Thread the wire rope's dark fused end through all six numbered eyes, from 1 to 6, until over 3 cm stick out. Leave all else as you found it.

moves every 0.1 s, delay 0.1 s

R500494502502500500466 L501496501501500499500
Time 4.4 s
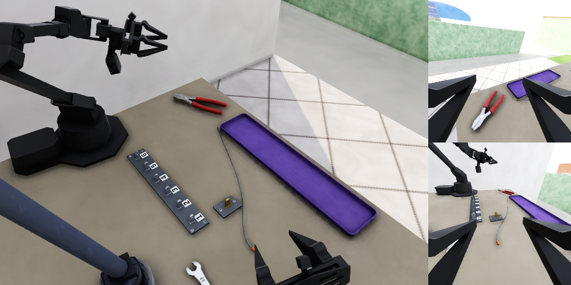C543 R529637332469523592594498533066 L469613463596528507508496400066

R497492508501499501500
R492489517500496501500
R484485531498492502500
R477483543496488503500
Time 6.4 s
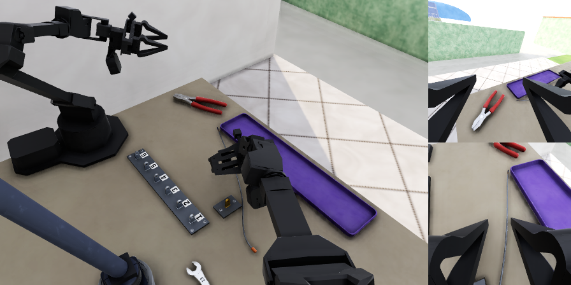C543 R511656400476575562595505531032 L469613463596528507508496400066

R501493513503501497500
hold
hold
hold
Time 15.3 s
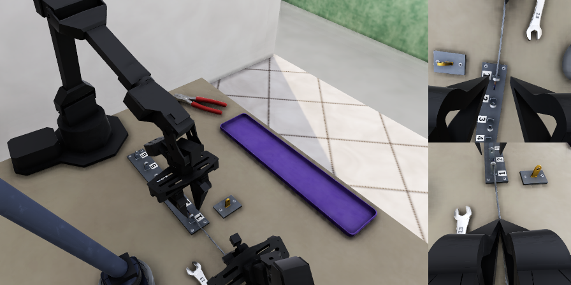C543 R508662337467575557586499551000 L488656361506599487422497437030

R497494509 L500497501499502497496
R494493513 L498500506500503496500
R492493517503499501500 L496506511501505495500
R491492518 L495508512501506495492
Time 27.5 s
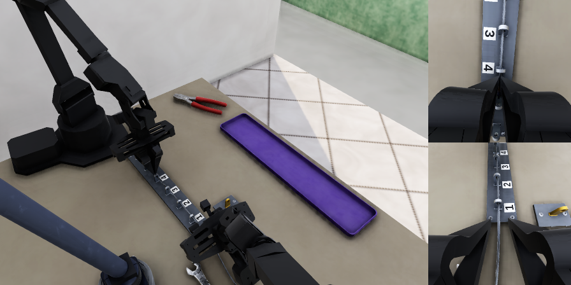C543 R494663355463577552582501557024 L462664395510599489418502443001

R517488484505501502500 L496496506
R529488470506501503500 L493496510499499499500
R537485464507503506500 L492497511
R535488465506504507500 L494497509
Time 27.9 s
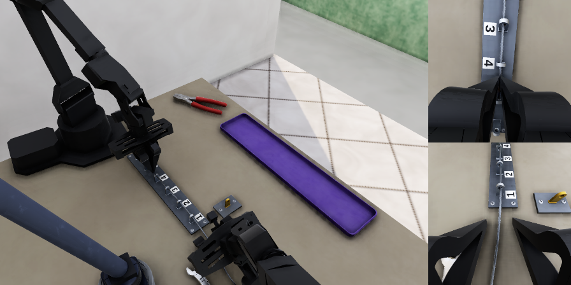C543 R499664348462575554581499559036 L461663397511599489418503443001

R526490471505504507500
R514490483
hold
hold
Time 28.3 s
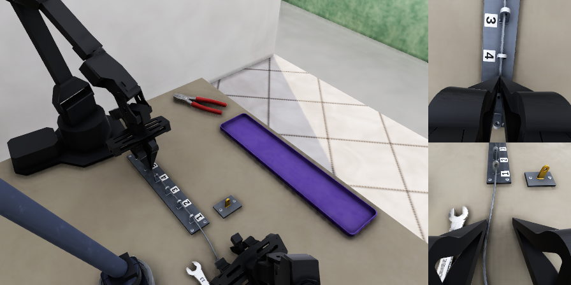C543 R508665339460572557582501557036 L459663399510599489418502442001

R500488501
R499488502503500501486
R497490500
R494492498503500500500
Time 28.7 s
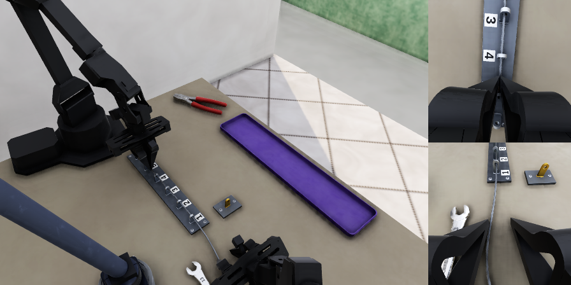C543 R508665338459572557583502556026 L459663399510599489418502442001

R491494496
R490495496
hold
hold
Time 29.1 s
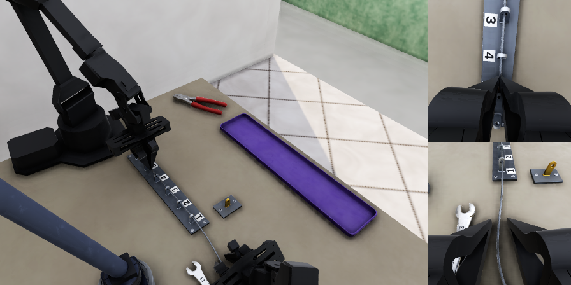C543 R506666337459571557582502557022 L459663399510599489418502442001

hold
R500491502502501500478 L501497500500500499525
hold
hold
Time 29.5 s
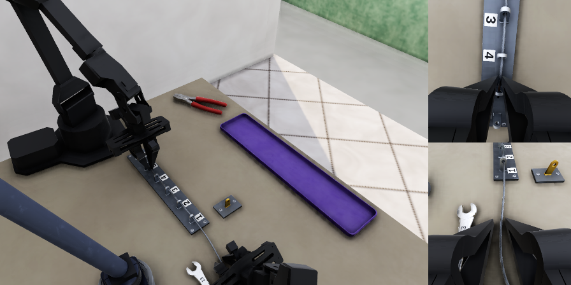C543 R505666336459571557583502556012 L459663399510599489418502443011

R499491502 L501497499499500499500
hold
hold
R498491503 L501497500
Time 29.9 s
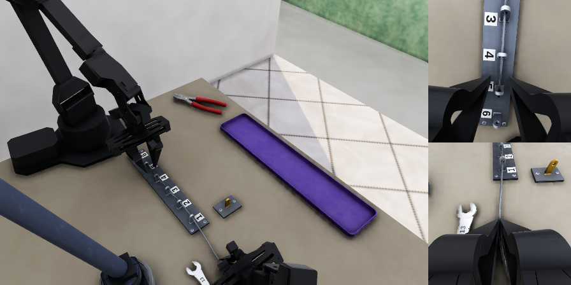C543 R505666336460572557583502556001 L459663399510599490418502442026

R496491510 L499497503
R492491517501499499500 L495497508500500499500
R488490525 L491498513
R486492527500499498500 L488499517501500500492
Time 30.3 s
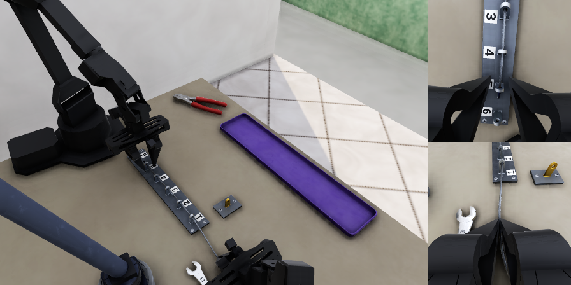C543 R505665338460572557583502556001 L459663400510599489418502443026

R488492522 L489500516
L492500512
R496493510 L495499507
hold
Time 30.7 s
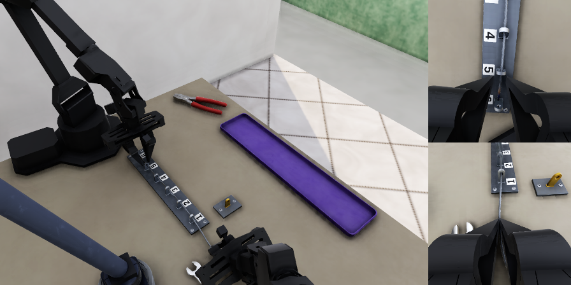C543 R501665343461573556583502556001 L455664405510599491418503443018

hold
L500498501500500499482
hold
hold
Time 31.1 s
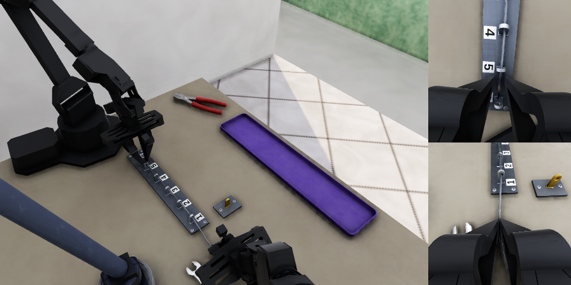C543 R501665343461573556583502556001 L454664405510599491418503443010

hold
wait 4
R498493507 L500498501
R498493508 L499497502
R497493509 L498496503
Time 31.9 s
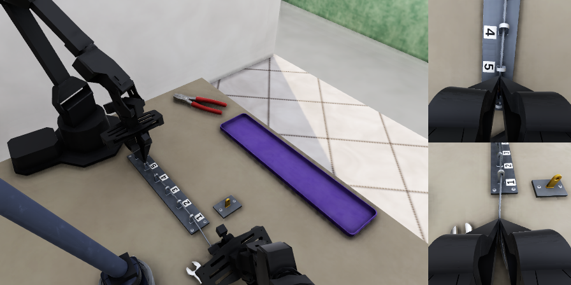C543 R501665344461573556583502556001 L454664405510599491418503443001

R495492510 L497497504
R493492513 L496498507
R491492515 L494499509
L495498508
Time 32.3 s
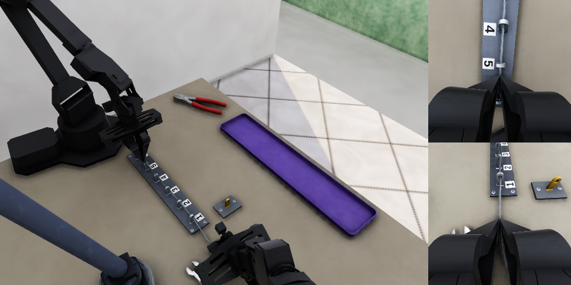C543 R501664345461573556583502556001 L453663407510599491418503443001

R494493510 L497498504
hold
hold
hold
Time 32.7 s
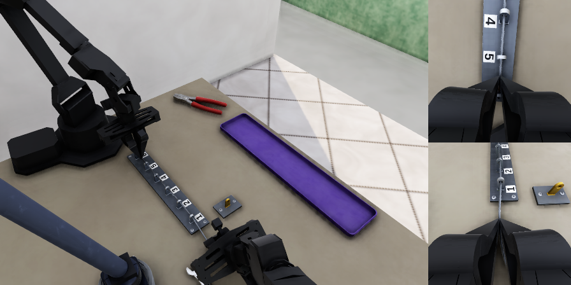C543 R499664347461573555583502556001 L452663408510599491418503443001

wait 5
R498493506
hold
L501498500499499499529
hold
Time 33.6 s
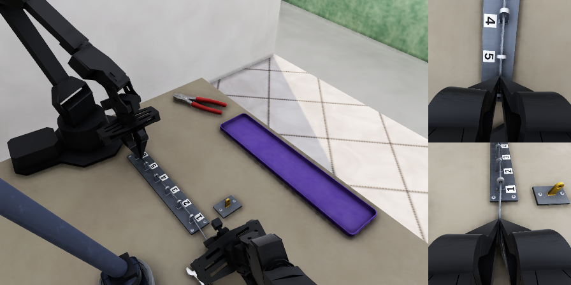C543 R499664347461573555583502556001 L452663408510599491418503443001

hold
hold
hold
hold
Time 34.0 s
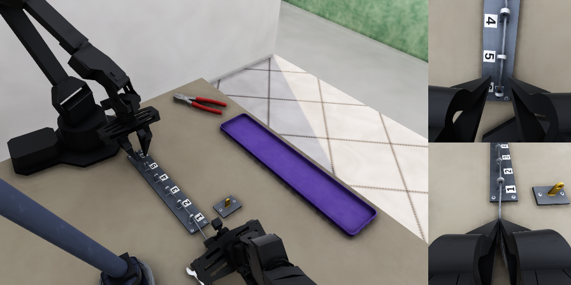C543 R499664347461573555583502556001 L452663409510599491418503443024

R497493507 L502496499499500499500
R494491514501500500500 L504485497497500497500
R489490521500500499500 L508473495494501495500
R484489527500499498500 L516464494490501491500
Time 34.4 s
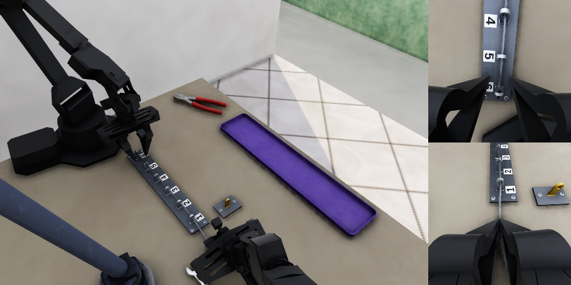C543 R499664348461574555583502556001 L451663409510599490418503443030

R481489528500497497500 L523461493486500488500
R485490523 L530466493483499487500
R491491515501497498529 L533472494482499487500
R496492509 L528481496486498489500
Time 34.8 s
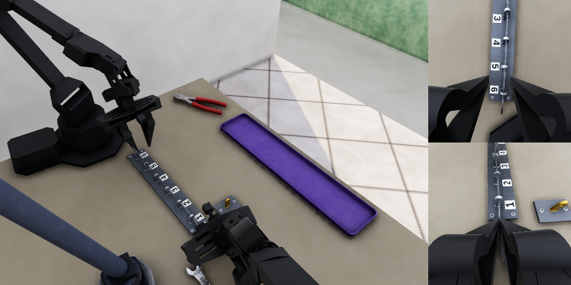C543 R494663354462576553583503555001 L456653407519596478417504444030

L520487497
hold
hold
L506494499499500498500
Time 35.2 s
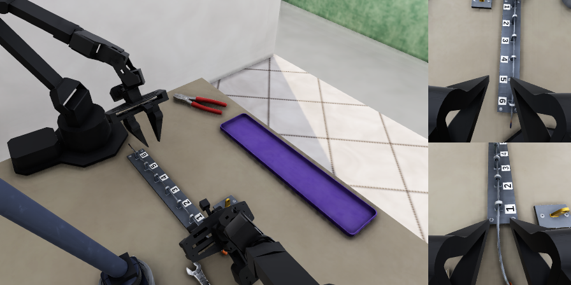C543 R494663355462576552583502556030 L462650406527591468418504443030

hold
hold
hold
R498490505502500500536 L506494499498500498536
R501480502 L514490497493500495500
